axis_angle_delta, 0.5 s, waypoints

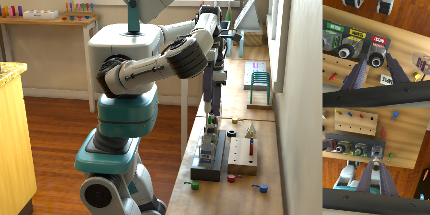R 328 -119 297, 0 0 -100, -8 -100 0, 19. L 347 113 151, 0 0 -100, -34 94 0, 51. Base. Camera 350 -1473 815, -12 92 -38, 99 12 -2

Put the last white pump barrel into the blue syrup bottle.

right position: 0.0 0.0 0.0; gripper: 1.3
left position: 0.0 0.0 0.0; rotation: 0.00 0.00 1.00 49.4; gripper: 3.0
base: 0.0 0.0 0.0
